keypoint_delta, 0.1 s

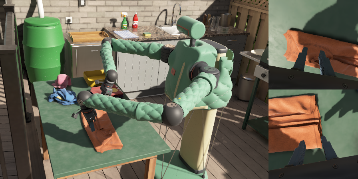R -173 975 1778, -31 94 -14, -41 0 91, 40. L -190 945 1393, 19 98 8, -41 0 91, 30. Base. Camera 1856, 3 44 90, 100 -7 0

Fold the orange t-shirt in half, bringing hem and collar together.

R501503500 L476500545507499508511499499 B500500500
